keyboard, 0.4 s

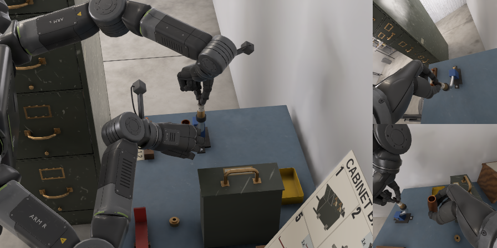R -31 955 1126, 12 70 71, 98 0 -17, 20, tips 15 29 124, 21 65 126, 5 64 125, -12 59 122, -28 61 110. L 8 974 1302, 0 100 0, 52 0 -85, 1, tips 15 -35 124, 16 -57 126, 7 -45 63, -10 -43 56, -22 -42 51. Base. Camera 1185, -2 63 77, 100 3 0

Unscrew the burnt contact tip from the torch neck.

R> x15 L> d1 e10 thumb -3 13 3 index -2 -14 5
